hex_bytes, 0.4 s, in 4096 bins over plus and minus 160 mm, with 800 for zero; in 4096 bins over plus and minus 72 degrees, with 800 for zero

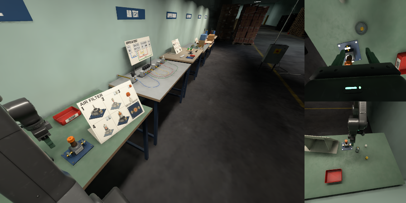R -538 526 371, 0 100 0, -81 0 59, 64. Base. Camera 677, 0 58 81, 100 0 0

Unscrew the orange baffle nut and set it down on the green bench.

55A6E07BE802807CB4816800800800
